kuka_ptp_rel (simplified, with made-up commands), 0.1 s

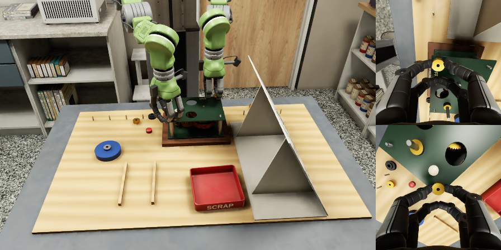R joints -12 24 43 35 46 -128 19, 613 -81 116, 0 0 -100, 78 63 0, 18, tips 19 -17 146, 18 17 146, -18 5 141, -18 -4 141. L joints -15 -4 59 58 59 -147 -109, 508 88 117, 0 1 -100, 100 -4 0, 17, tips 19 16 146, 18 -17 146, -18 -5 141, -18 5 141. Torso joints 799. Base. Camera 1405 -113 698, -78 10 -61, 14 99 -2

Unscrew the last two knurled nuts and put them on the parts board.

R: PTP_REL {A1 -0.09, A2 0.47, A3 -0.57, A4 -0.03, A5 -0.12, A6 0.09, A7 -2.22}
R: GRIP(2.9)
R: SET_index({index_x 0.0, index_y -0.7, index_z -1.1})
L: PTP_REL {A1 0.15, A2 0.07, A3 0.40, A4 -0.72, A5 0.02, A6 0.31, A7 2.04}
L: GRIP(2.2)
L: SET_thumb({thumb_x -0.8, thumb_y 1.5, thumb_z 0.9})
L: SET_index({index_x 0.0, index_y -1.2, index_z 1.7})
L: SET_middle({middle_x 0.0, middle_y -1.0, middle_z 1.3})
L: SET_ring({ring_x 0.0, ring_y 1.0, ring_z 1.3})
